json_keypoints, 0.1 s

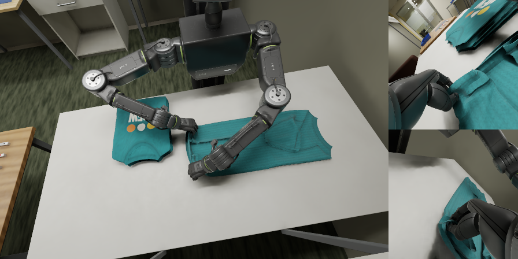R 322 -164 36, 0 8 -100, 0 100 8, 0, tips 13 38 102, 17 50 105, 3 48 104, -11 44 102, -23 45 92. L 532 -165 35, 0 2 -100, 0 100 2, 0, tips 15 -41 100, 19 -53 105, 3 -50 105, -10 -45 102, -23 -47 92. Base. Camera 723 -144 815, -45 0 -89, 15 99 -8
{"right": {"points": [322.4, -173.5, 155.5, 322.4, -174.2, 35.1, 322.3, -154.2, 36.7], "thumb": [13.2, 38.1, 102.0], "index": [17.1, 50.3, 105.3], "middle": [2.6, 47.7, 104.4], "ring": [-10.7, 43.6, 102.5], "little": [-23.1, 44.9, 92.1]}, "left": {"points": [531.4, -167.1, 155.5, 531.7, -154.9, 35.7, 531.8, -174.9, 35.3], "thumb": [15.4, -40.7, 99.9], "index": [18.6, -52.8, 105.5], "middle": [2.6, -50.5, 105.1], "ring": [-10.5, -45.5, 102.5], "little": [-23.3, -46.7, 91.5]}, "base": [0.0, 0.0, 0.000]}

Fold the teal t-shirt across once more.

{"right": {"points": [322.3, -161.2, 173.0, 322.0, -163.2, 52.6, 321.9, -143.2, 53.9], "thumb": [18.6, 69.6, 80.1], "index": [16.5, 26.8, 94.1], "middle": [3.8, 37.4, 99.4], "ring": [-10.6, 44.3, 102.3], "little": [-22.9, 45.7, 92.1]}, "left": {"points": [531.1, -152.8, 172.6, 531.6, -144.2, 52.5, 531.7, -164.2, 52.7], "thumb": [17.7, -65.8, 82.8], "index": [16.9, -29.3, 95.0], "middle": [4.1, -39.4, 99.9], "ring": [-10.4, -45.2, 102.4], "little": [-23.2, -46.7, 91.5]}, "base": [0.0, -0.1, 0.000]}
